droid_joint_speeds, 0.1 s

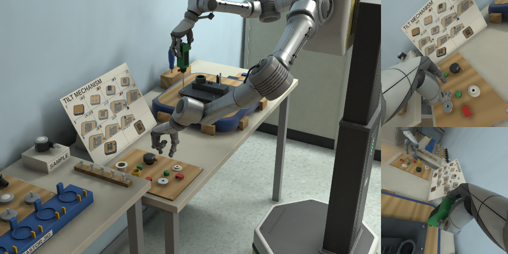R joints 55 22 -47 88 64 -68 -9, 673 52 267, -1 3 -100, 33 94 2, 35, tips 15 25 133, 28 76 135, 8 77 135, -11 47 60. L joints -13 77 -31 103 27 -22 51, 447 574 100, 0 0 -100, -100 -1 0, 15, tips 15 -29 134, 16 -72 135, 7 -47 80, -11 -43 71. Torso joints 869. Base. Camera -458 1999 1116, 43 -77 -48, -87 -49 0

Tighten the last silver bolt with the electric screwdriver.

[-0.03, -0.01, -0.01, -0.02, -0.02, 0.03, -0.02, 0.81, 0.000, 0.000, 0.000, 0.000, 0.000, 0.000, 0.000, 0.000, 0.000, 0.000, 0.000, 0.000, 0.00, 0.00, 0.00, 0.00, 0.00, 0.00, 0.00, 0.86, 0.000, 0.000, 0.000, 0.000, 0.000, 0.000, 0.000, 0.000, 0.000, 0.000, 0.000, 0.000, 0.000, 0.000, 0.000, 0.00]
